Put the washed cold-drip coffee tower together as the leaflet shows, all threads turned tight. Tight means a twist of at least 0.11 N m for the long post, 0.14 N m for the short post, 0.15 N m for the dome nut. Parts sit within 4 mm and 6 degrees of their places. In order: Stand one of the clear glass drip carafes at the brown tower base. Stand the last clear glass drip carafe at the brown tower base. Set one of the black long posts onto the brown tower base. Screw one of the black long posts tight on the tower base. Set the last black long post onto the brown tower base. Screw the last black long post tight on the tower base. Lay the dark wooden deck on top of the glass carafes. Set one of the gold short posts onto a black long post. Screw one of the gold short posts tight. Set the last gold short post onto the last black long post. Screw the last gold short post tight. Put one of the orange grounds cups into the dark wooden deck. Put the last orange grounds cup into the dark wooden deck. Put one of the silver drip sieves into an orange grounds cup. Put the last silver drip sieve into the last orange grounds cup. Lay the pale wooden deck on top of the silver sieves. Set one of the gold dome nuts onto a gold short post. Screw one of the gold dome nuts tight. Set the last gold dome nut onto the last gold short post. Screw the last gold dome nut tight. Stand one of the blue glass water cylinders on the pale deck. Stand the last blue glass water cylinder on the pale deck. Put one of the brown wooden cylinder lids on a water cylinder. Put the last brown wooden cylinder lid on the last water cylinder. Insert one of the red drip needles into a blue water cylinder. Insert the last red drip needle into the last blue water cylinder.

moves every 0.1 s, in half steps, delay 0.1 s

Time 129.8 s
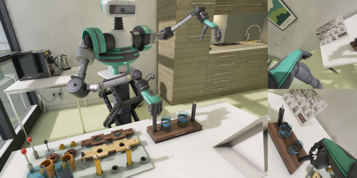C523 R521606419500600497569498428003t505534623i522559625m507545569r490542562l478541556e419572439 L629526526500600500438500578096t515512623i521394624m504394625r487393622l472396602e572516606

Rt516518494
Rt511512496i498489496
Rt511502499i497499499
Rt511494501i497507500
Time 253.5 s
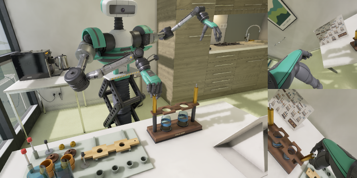C523 R521580419501600500555499416006t510533624i517561625m507545563r490543555l478542551e426556425 L629526526500600500438500578096t515512623i521394624m504394625r487393622l472396602e572516606

R499498497499514502500
R500500500500500500500
hold
hold
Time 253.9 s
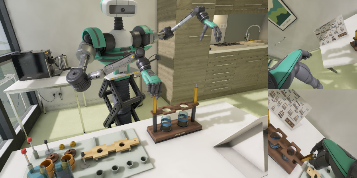C523 R521580419500600499551499414006t510533624i517561625m507545563r490543555l478542551e427556426 L629526526500600500438500578096t515512623i521394624m504394625r487393622l472396602e572516606

hold
Rt518544475
R500500500500500500500t516539480i506466481
Rt508517495i502485495
Rt499500500i500501500
Rt500499500i500501500
Rt500499500i499502500
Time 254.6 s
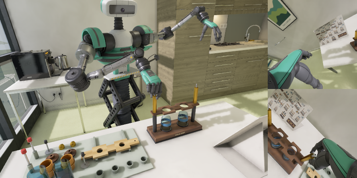C523 R521580419501600500553499415007t510531624i517562625m507545563r490543555l478542551e426556426 L629526526500600500438500578096t515512623i521394624m504394625r487393622l472396602e572516606

Rt501499500i500502500
Rt502496500i500504500m500500501
Rt504492500i499506500m500499505r500499502l500499501
Rt505494500m500498507r500498506l501498505
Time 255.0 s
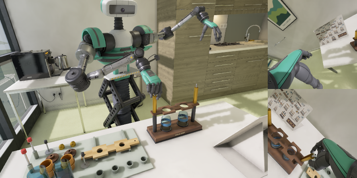C523 R521580419501600500552499415013t510528624i517566625m507545563r490543555l478542551e426556426 L629526526500600500438500578096t515512623i521394624m504394625r487393622l472396602e572516606

Rt504498500i499501500m500498508r500498504l500498504
Rt502501500i499499500m499500506r500498507l501499506
Rr500499505
Rl501499504
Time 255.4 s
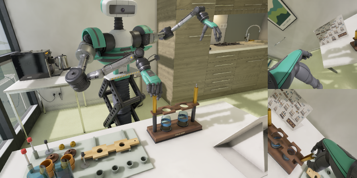C523 R521580419501600500552499415017t515524624i515569625m506543572r490540562l478539557e427556426 L629526526500600500438500578096t515512623i521394624m504394625r487393622l472396602e572516606

Rm500500501r500500502l500500502
Rm500500501l500500501
Rr500500501
R498498499500494500500m500500501
R498498499500486500500
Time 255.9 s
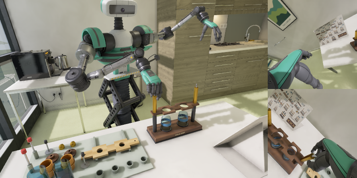C523 R521580419501600500553499415017t515524624i515569625m506543574r490540566l478539559e427556426 L629526526500600500438500578096t515512623i521394624m504394625r487393622l472396602e572516606

R498500499500480500500
R500500500500476500500
R500500500500472500500
R498498499500470500500
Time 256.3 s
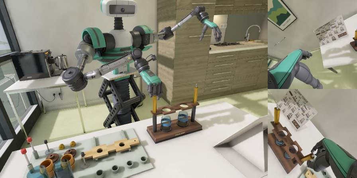C523 R521580419500600499566499425017t515524624i515569625m506543574r490540566l478539559e423555425 L629526526500600500438500578096t515512623i521394624m504394625r487393622l472396602e572516606

R498498499500472500500
R500500500500476500500
R500500500501480498500
R498498499501486498500
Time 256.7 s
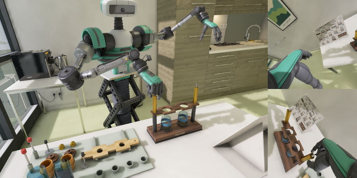C523 R521580419500600499580499440017t515524624i515569625m506543574r490540566l478539559e419554425 L629526526500600500438500578096t515512623i521394624m504394625r487393622l472396602e572516606

hold
R500500500500498500500
hold
hold
Rt500501500i500499500
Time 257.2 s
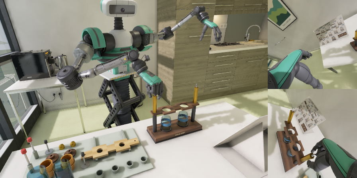C523 R521580419501600500583499444017t515524624i515569625m506543574r490540566l478539559e418553425 L629526526500600500438500578096t515512623i521394624m504394625r487393622l472396602e572516606

R500500500500502500500t500505500i500495500
R500500500500504500500
R500498500500504500500t500504500i500495500
R500498500500504500500t500504500i500495500
R500500500500506500500t500504500i500495500
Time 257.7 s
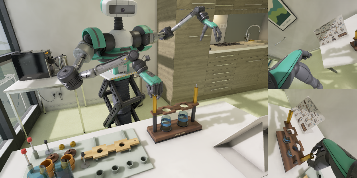C523 R521580419501600500581499442010t515529624i515565625m506543574r490540566l478539559e418553425 L629526526500600500438500578096t515512623i521394624m504394625r487393622l472396602e572516606

R500500500500508500500t501507498i501492498
R500500500500512500500t503524491i504477490m500500497r500500498l501500498
R500500500500514500500t505538481i507463479r500500497
R500498500500516500500t507542477i509460476m500500497l501500497
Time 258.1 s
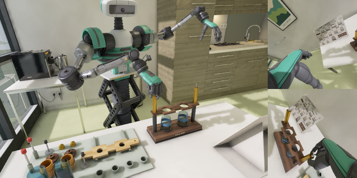C523 R521580418501600500577499437007t514530624i515562625m506543574r490540566l479539559e419554425 L629526526500600500438500578096t515512623i521394624m504394625r487393622l472396602e572516606

R500498500500516500500t506540480i508462479m500500497r500500497
R499498502500516500500t506533485i506468484m500500497r500500497l501500498
R500498500499516502500t506528488i505472487m500500497l500500498
R500498500499516502500t506521492i504479491m500500497r500500497l500500498
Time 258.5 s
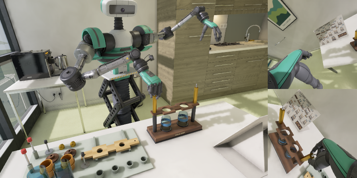C523 R521580419501600500569499428006t513532624i516561625m506544570r490540562l479539556e421555425 L629526526500600500438500578096t515512623i521394624m504394625r487393622l472396602e572516606

R500498500500518500500t507525491i504476490m500500497l500500498
R500498500500518500500t507529488i504472487m500500497r500501497l500501498e512498497
R500498500500516500500t508533485i503468484m500500497l500501498
R500498500500516500500t509536483i505466482r500501498
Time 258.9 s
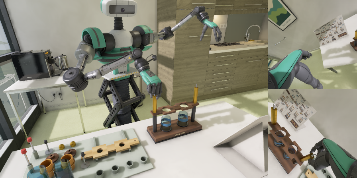C523 R521580418501600500560499420006t512531624i518561625m506544566r490540559l479540553e424556425 L629526525500600500438500578096t515512623i521394624m504394625r487393622l472396602e572516606

R500498500500516500500t511539480i507463479m500501498r500501498l500501499
R498498499500516500500t512542477i508461476l500501499
R498498499500512500500t514543477i508461477m500501499r500501499
R498498499499508502500t514542477r500502499l500501499
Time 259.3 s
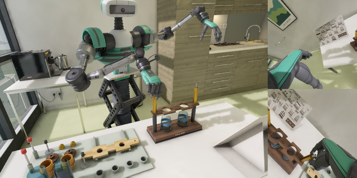C523 R521580419501600500550499413006t510532623i516561625m506545563r490541556l478541552e427556426 L629526526500600500438500578096t515512623i521394624m504394625r487393622l472396602e572516606

R498498499499506502500t515542477
R498498499500506500500
R498498499500506500500
R498498499500506500500
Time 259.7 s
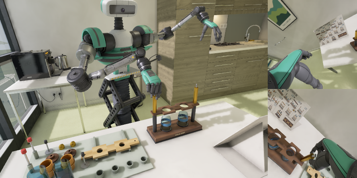C523 R521580419501600499546499411006t509532623i517561625m506545563r490543556l478542551e428557426 L629526526500600500438500578096t515512623i521394624m504394625r487393622l472396602e572516606

R498498499500506500500t517542477
R498498499500506500500
R498498499499508502500
R500500500500500500500
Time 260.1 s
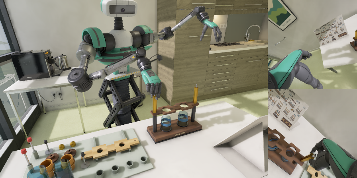C523 R521580419501600499543499410006t509532623i517561625m506545563r490543556l478542551e429557426 L629526526500600500438500578096t515512623i521394624m504394625r487393622l472396602e572516606

Rt518542476
hold
hold
hold
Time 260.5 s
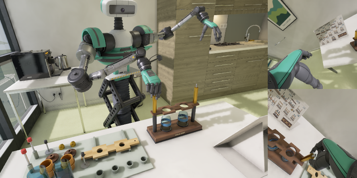C523 R521580419501600499543499410006t510532623i517561625m506545563r490543556l478542551e429557426 L629526526500600500438500578096t515512623i521394624m504394625r487393622l472396602e572516606

Rt515533486i505469485
R498498499t506512497i501489497
Rt500499500i500501500
Ri500501500
Rt501499500i500502500
Rt501499500i500502500
Rt502494500i500505500m500500502r500499501l500499501
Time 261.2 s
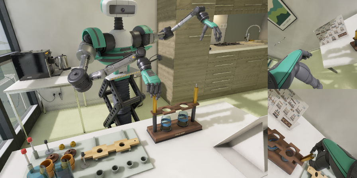C523 R521580419501600499543499410010t509529624i517564625m506545563r490543556l478542551e429557426 L629526526500600500438500578096t515512623i521394624m504394625r487393622l472396602e572516606

Rt504491500i499509500m500499506r500499502l501497503
Rt504494500i499506500m500498507r500498506l500499504
Rm500499507r500499504l501498504
Rt502501501i499500500m500500505r500497504l501499506
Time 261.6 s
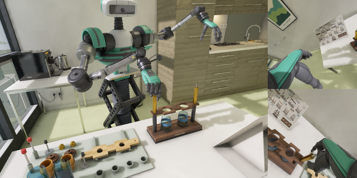C523 R521580419501600499543499409020t513522624i516571625m506543569r490541560l478540554e429557426 L629526526500600500438500578096t515512623i521394624m504394625r487393622l472396602e572516606

Rm500500504r500498504l501499504
R500496500
R500484500l500500501
R500470500r500501501l500500501
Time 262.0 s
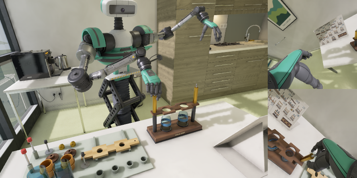C523 R521579419501600500542499409019t514523625i515571626m506543574r491539564l479539558e429557426 L629526526500600500438500578096t515512623i521394624m504394625r487393622l472396602e572516606

R500456500r500501501
R499450502
R500454500r499501501
R500464500
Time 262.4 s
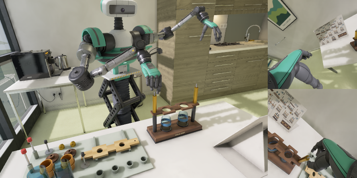C523 R521570419501600499543499409019t514523625i515571626m506543574r491540565l479539559e432555425 L629526526500600500438500578096t515512623i521394624m504394625r487393622l472396602e572516606

R500480500
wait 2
R500500500
Rt500496501i500505501m500500505
Rt500486501i502516502m499504521
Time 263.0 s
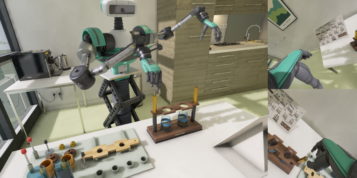C523 R521567419501600500543499409019t514523625i515572626m506543574r490540566l479539559e434553424 L629526526500600500438500578096t515512623i521394624m504394625r487393622l472396602e572516606

Rt500474500i505525500m498525542
Rt501471498i507527498m497549545
Rt501478497i506518497m501557528
Ri504509498m502537508
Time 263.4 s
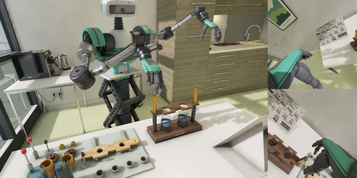C523 R521567419501600500543499409079t515495625i521601626m504577623r490540566l479539559e434553424 L629526526500600500438500578096t515512623i521394624m504394625r487393622l472396602e572516606

Rm502519500
hold
hold
hold
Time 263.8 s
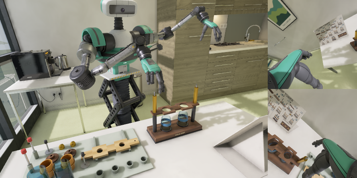C523 R521567419501600500543499409096t515488623i524605624m506605626r490540566l479539559e434553424 L629526526500600500438500578096t515512623i521394624m504394625r487393622l472396602e572516606

R485504493500504500500t500507501i500497501m500498500
R467512485500508500500t500513501i500492501m500492500
R454518476500512500500t500515501i500488501m500489500
R444520470500516500500t500513500i500489500m500489500e443496500
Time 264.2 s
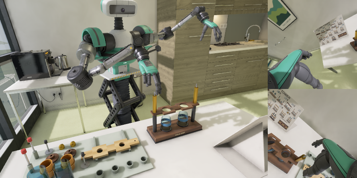C523 R517568417501600499539499408087t515498624i524599626m506601626r490540566l479539559e430554424 L629526526500600500438500578096t515512623i521394624m504394625r487393622l472396602e572516606

R432524466500520500500t500506500i500490500m500489500
R423530462500524500500t500503500i500500499m500498500
R416532457500524500500t500515499i500494500m500494499r500500499l500500499
R413534455501524503500t499503500i500499500m501498500r500500501l501500500
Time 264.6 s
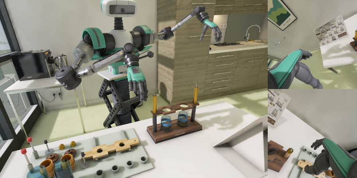C523 R501574409501600499524499403069t516507624i524590625m506591626r490540566l479539559e415553425 L629526526500600500438500578096t515512623i521394624m504394625r487393622l472396602e572516606

R413534455501526503500i500495500m501495500r500500501
R413534455500526500500t500495500i500497500m500496500l500500501
R413534455500526500500m500497500e425454520
R413534455499526502500
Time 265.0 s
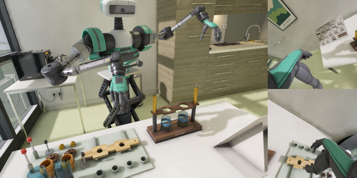C523 R482582399501600500505500400060t515510624i523585625m506585625r490540566l479539560e397548430 L629526526500600500438500578096t515512623i521394624m504394625r487393622l472396602e572516606

R413532455499526502500
R414532456500526500500
R414534456500526500500
R413534455500526500500
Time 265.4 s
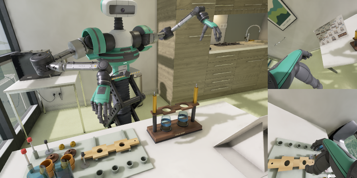C523 R463590389501600500485500401060t515509624i523584626m506584625r490540566l478539560e384536435 L629526526500600500438500578096t515512623i521394624m504394625r487393622l472396602e572516606

R413532455500526500500
R413532455501526503500
R413534455499524502500
R414534456500524500500
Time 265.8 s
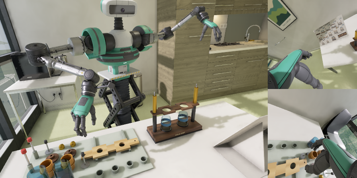C523 R444597380500600500466500406060t515509624i523584626m506584625r490540566l478539560e378524438 L629526526500600500438500578096t515512623i521394624m504394625r487393622l472396602e572516606

R417538460500524500500
R425542463499524502500
R439548470499518502500
R457550478500510500500
